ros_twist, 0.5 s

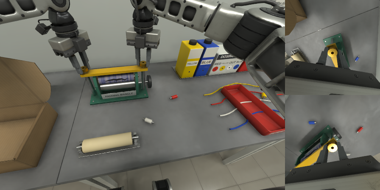R 535 -72 160, 0 0 -100, -41 -91 0, 29. L 527 164 159, 0 0 -100, 86 -51 0, 29. Base. Head -8 46. Camera 120 -11 402, 69 -10 -72, -14 -99 0

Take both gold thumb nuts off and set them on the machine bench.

right_twist: {linear: {x: 0.000, y: 0.001, z: 0.009}, angular: {x: 0.01, y: 0.00, z: 1.98}}
right_gripper: {position: 0.014}
left_twist: {linear: {x: 0.000, y: 0.000, z: 0.010}, angular: {x: 0.00, y: 0.00, z: 1.98}}
left_gripper: {position: 0.014}
cmd_vel: {linear: {x: 0.000, y: 0.000}, angular: {z: 0.000}}
head: {pan: 0.00, tilt: 0.00}
